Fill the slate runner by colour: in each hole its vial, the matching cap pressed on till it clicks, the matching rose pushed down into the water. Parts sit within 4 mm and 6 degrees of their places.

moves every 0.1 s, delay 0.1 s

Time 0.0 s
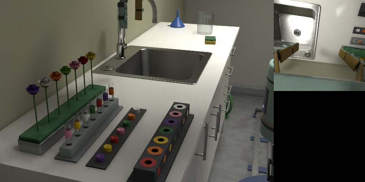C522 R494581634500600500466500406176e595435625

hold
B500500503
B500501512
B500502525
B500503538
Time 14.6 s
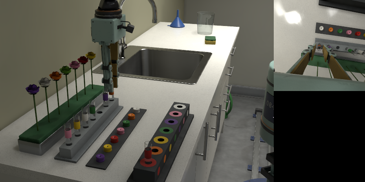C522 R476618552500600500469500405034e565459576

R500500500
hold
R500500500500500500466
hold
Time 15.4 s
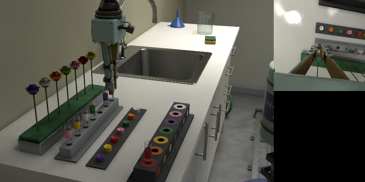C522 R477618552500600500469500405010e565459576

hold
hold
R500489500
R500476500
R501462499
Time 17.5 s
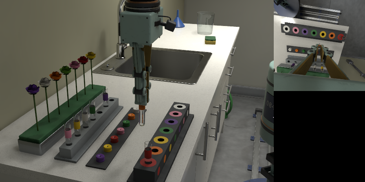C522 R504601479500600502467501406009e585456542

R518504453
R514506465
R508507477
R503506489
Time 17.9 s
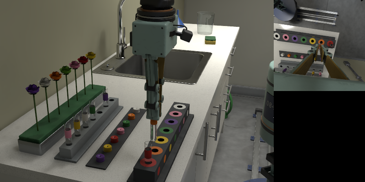C522 R511603461500600502467502406009e588461530

R501505496
R500504500
hold
hold
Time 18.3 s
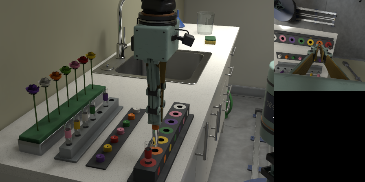C522 R512605460500600500467500406009e587462529

hold
R500506500
R500514500
R500522500
R500524500
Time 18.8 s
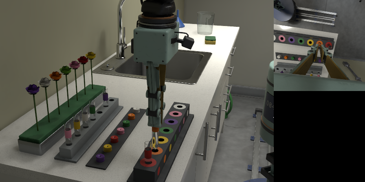C522 R512608460500600500467500406009e586463528

R500521500
R500517500
R500510500
R500505500500500500524
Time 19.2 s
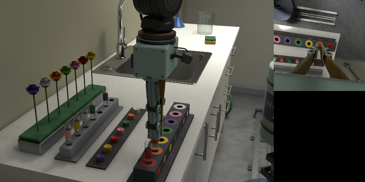C522 R512616460500600500467500406009e584467526

hold
hold
hold
hold
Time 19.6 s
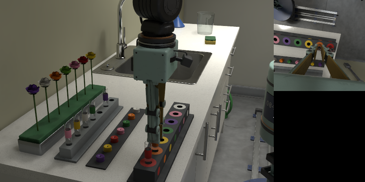C522 R512618460500600500467501406024e584467526

hold
hold
hold
R500489500
R500477501
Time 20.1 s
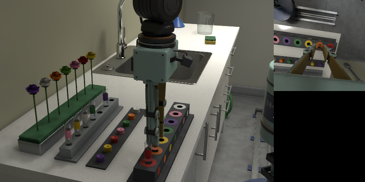C522 R512618460500600500467501406034e584467526

R497466502
R491466504
R476476511500500500500
R461487519
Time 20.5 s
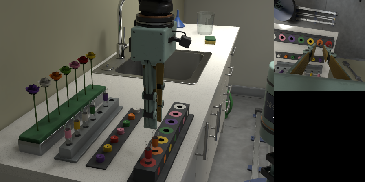C522 R509604461500600500467500406034e586463529

R450499523
R447503524500499499500
R447504525500499500500
R447504525
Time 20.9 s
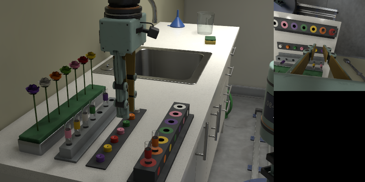C522 R489603470501600500468500405034e576468534

R447505525
R447505525500499502500
R450507523
R456507521
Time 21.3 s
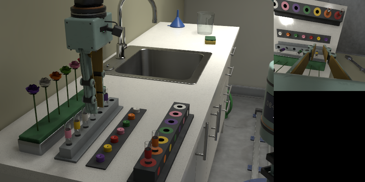C522 R468604481502600500469500405034e563478538

R467509515
R480509510
R491507504
R497506501
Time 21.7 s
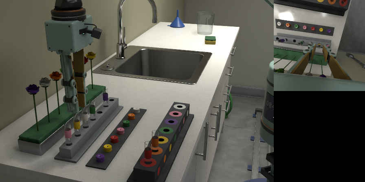C522 R456607486501600500469500405034e554487541

R500504499
R501502499
hold
hold
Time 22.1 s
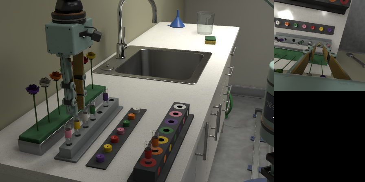C522 R456609486500600500469500405034e553487541

hold
R499510500
R499520501
R499524501
R500518500
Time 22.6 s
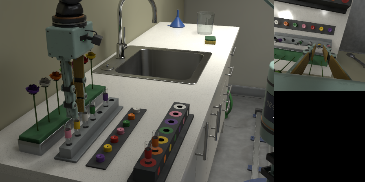C522 R455613486500600500469500405034e553488540

R501511500
R500507500
hold
R500500500
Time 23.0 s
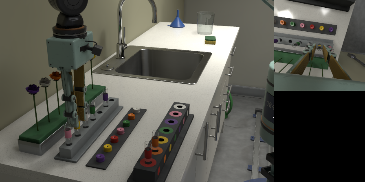C522 R455619487500600500469500405034e551490540

R500500500500500500466
hold
R500500500
hold
hold
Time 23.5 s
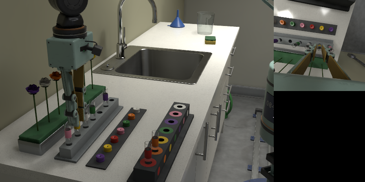C522 R455619487500600500469500405018e551490540

hold
hold
hold
R500490500
R500479500
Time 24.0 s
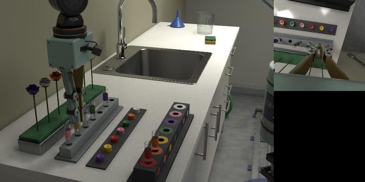C522 R455619487500600500469500405009e551490540

R501467500
R502465499
R512469498
R524476495
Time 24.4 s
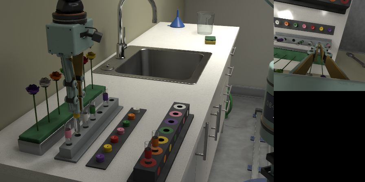C522 R456607487499600500469500405009e554485541

R538487492
R548492490
R553497489
R554499490501501498500
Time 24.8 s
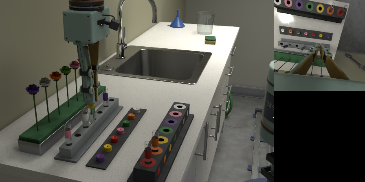C522 R470601483499600499469499405009e565473541

R554501490
R553502489500501498500
R553502489500501498500
R552502489
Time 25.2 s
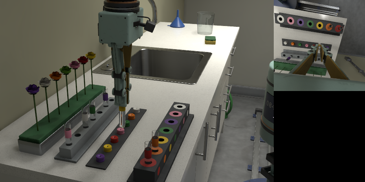C522 R492601479498600500468499405009e579462540

R547504490
R541505492
R528506495
R517506497
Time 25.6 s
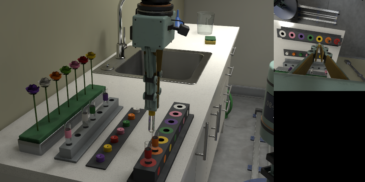C522 R512602475498600500467500406009e590454539

R507506498
R502505499
hold
R499502500
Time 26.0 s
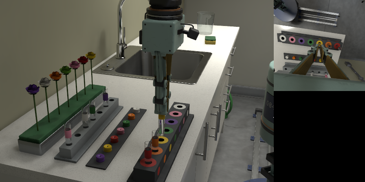C522 R517605474500600500467500406009e591454538

hold
hold
hold
R500506500
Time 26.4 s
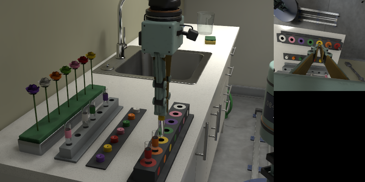C522 R516605474500600500467500406009e591454537

R500513500
R500521500
R500524500
R500522500
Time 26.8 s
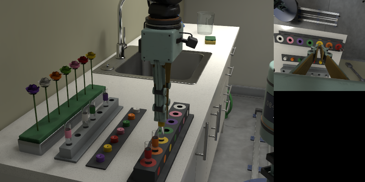C522 R516611474501600500467500406009e589456536

R501516501
R501509501
R500505500500501500524
hold
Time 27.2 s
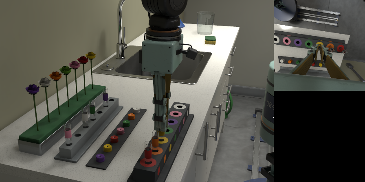C522 R517617474500600500467500406009e587459534

R499500500500500500500
R500500500
hold
hold
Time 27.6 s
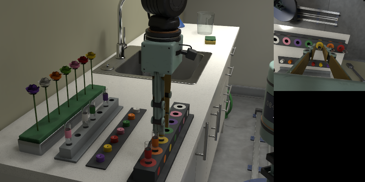C522 R516618474500600500467500406034e586459534

hold
hold
R500490500
R499479500
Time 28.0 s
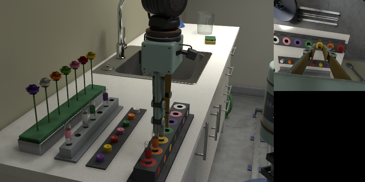C522 R517618474500600500467500406034e587459534

R498465502
R494461504
R484466512
R473480520
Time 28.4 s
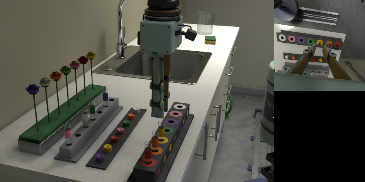C522 R515603475500600500467499406034e590454538

R463495527
R458502531500499500500
R456506532
R456507532
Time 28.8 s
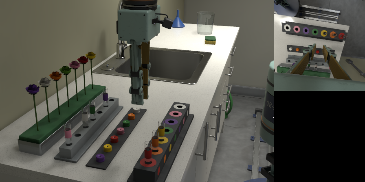C522 R500601486500600499468500405034e584455544

R456506532501499501500
R455505533
R455506532
R457507531
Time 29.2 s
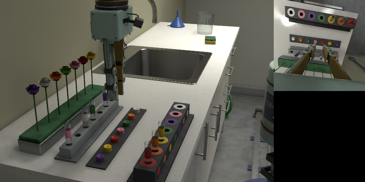C522 R481603500501600500469500405034e573461550

R462509528
R467509525
R477509517
R486508509
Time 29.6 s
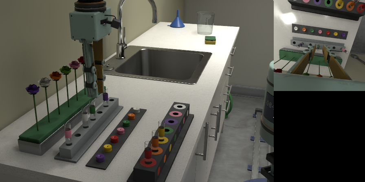C522 R466606511501600500469500405034e562468555

R495507503
R499505501500499501500
R500503500500499501500
hold
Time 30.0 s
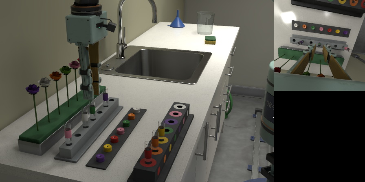C522 R464609513501600500469500405034e560471556

hold
hold
hold
R501511500
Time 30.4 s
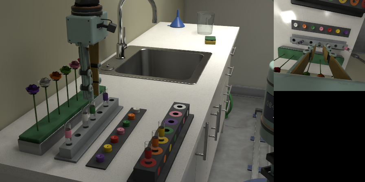C522 R464609513500600500469500405034e560471556

R501521500
R500524500
R500518500
R500510500
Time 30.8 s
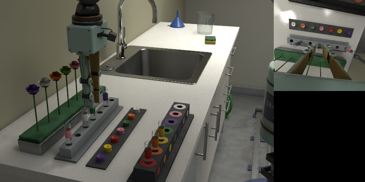C522 R464616513500600500469500405034e558473555

R500506500
R500502500
R500500500500500500466
hold
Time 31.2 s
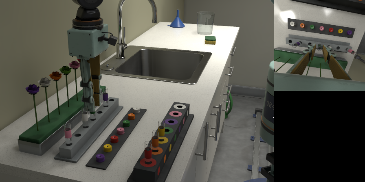C522 R464619513500600500469500405034e557474555

hold
R500500500
hold
hold
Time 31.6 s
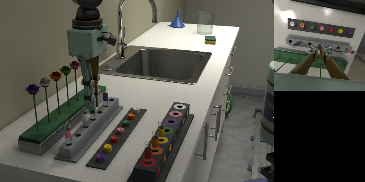C522 R464619513500600500469500405010e557474555

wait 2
R500490500
R500479500
R501465500
R503461499
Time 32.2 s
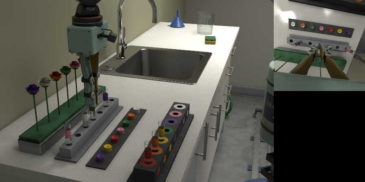C522 R464614513500600500469500405009e558473555

R513465495
R525476489
R538489483501501500500
R546496480
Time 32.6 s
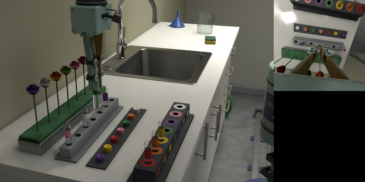C522 R469601511500600499469499405009e566465557

R550501479
R550502479500500498500
R550501479
R550501479500501498500
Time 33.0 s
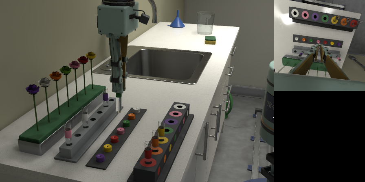C522 R489600502498600500468500405009e578456553

R551502479
R550502479
R545503482
R537504484499501498500
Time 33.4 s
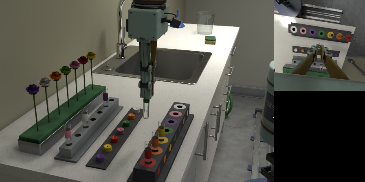C522 R510601493498600501467500405009e590449549

R525507489
R514507494
R506507497
R502505499
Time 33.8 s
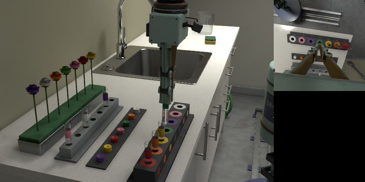C522 R521603488499600500467500406009e596447546

R500503500
hold
R500501500
hold
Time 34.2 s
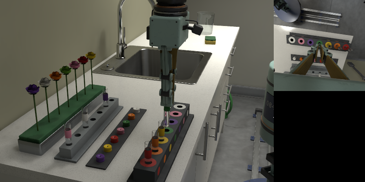C522 R522605488500600500467500406009e595448546

hold
hold
R500506500
R500513500
R499521500
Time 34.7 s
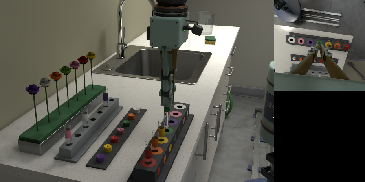C522 R522606488500600500467500406009e594448546

R500524500
R500522500
R500516500
R500509500
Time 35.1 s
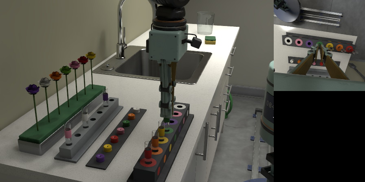C522 R522615488500600500467500406009e591452543

R500505500500500500524
hold
hold
hold
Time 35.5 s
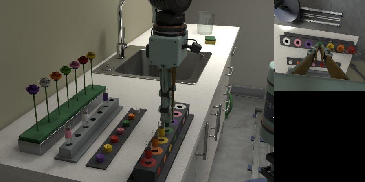C522 R522617488500600500467500406016e590453542

hold
hold
hold
hold
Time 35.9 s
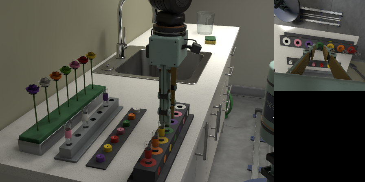C522 R522618488500600500467500406034e590453542

R500489500
R500476500
R498460502
R495454506
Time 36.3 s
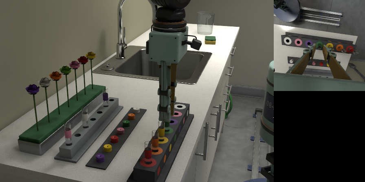C522 R522613488500600500467500406034e592451543

R486461515
R477475524
R467493533
R462503539501499500500
